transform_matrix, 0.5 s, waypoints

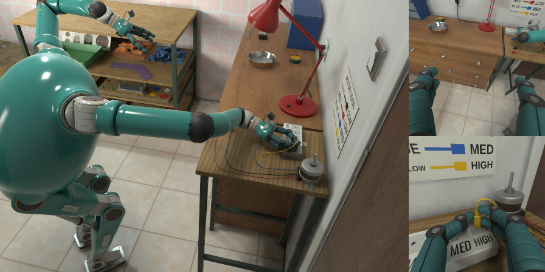R 710 -527 51, 46 -88 -12, -89 -46 0, 6, tips 0 -12 145, 12 10 146, -12 12 146. L 460 165 217, 66 -50 -55, -59 -81 3, 126, tips 0 75 145, 12 -74 147, -12 -74 147. Base. Camera -46 -1071 797, 42 64 -64, 85 -53 3
right matrix: 0.059 -0.888 0.456 0.710 -0.110 -0.460 -0.881 -0.527 0.992 0.002 -0.125 0.051; gripper: 0.006; thumb: 0.000 -0.012 0.145; index: 0.012 0.010 0.146; middle: -0.012 0.012 0.146
left matrix: 0.462 -0.590 0.662 0.460 -0.308 -0.807 -0.504 0.165 0.832 0.029 -0.554 0.217; gripper: 0.126; thumb: 0.000 0.075 0.145; index: 0.012 -0.074 0.147; middle: -0.012 -0.074 0.147
base: 0.000 0.000 0.000

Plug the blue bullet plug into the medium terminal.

right matrix: 0.056 -0.889 0.455 0.700 -0.118 -0.458 -0.881 -0.509 0.991 -0.004 -0.131 0.053; gripper: 0.022; thumb: 0.000 -0.019 0.145; index: 0.012 0.019 0.147; middle: -0.012 0.019 0.147
left matrix: 0.462 -0.590 0.662 0.460 -0.308 -0.807 -0.505 0.164 0.832 0.029 -0.554 0.217
